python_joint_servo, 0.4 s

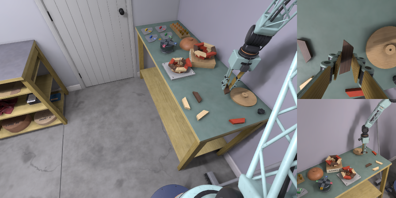R joints 19 43 107 -1 31 -15, 737 -243 123, -1 -1 -100, -5 -100 1, 29. Torso joints 222. Base. Camera 55 217 795, 62 6 -78, 9 -100 0
arm.servo_j([0.327, 0.751, 1.864, -0.019, 0.537, -0.257])
arm.gripper.move(0.029)
torso.move(0.222)
base.move(0.000, 0.000, 0.000)

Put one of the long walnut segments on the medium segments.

arm.servo_j([0.216, 0.801, 1.683, 0.005, 0.661, 0.332])
arm.gripper.move(0.020)
